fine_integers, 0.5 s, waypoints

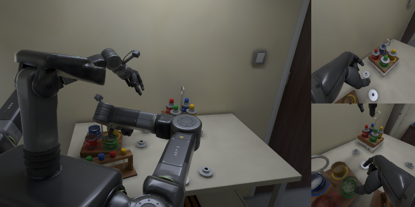R 547 98 116, 28 37 -89, 80 -60 1, 51, tips 15 2 124, 15 91 125, 6 44 74, -10 40 66, -21 39 59. L 692 55 275, 9 -46 -88, -98 -19 0, 30, tips 15 -16 125, 15 -77 125, 6 -44 74, -10 -40 66, -21 -39 60. Base. Camera -221 -315 649, 87 28 -41, 32 -95 3
54681,9796,11601,-25628,-12776,-6355,5059,1471,164,12432,1482,9072,12537,632,4375,7374,-1009,4028,6574,-2121,3897,5942,69221,5541,27530,21435,-17699,5360,2960,1519,-1595,12459,1522,-7746,12548,603,-4365,7431,-999,-3997,6624,-2129,-3887,5963,0,0,0

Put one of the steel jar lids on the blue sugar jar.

52361,-9952,8672,-27898,-9045,-6417,5009,1476,173,12434,1485,9093,12535,633,4376,7385,-1013,4033,6569,-2091,3890,5949,75285,5508,13065,25392,-12982,6297,2964,1509,-1496,12471,1460,-7727,12523,600,-4364,7481,-1004,-4002,6685,-2105,-3889,5974,3,-10,-3
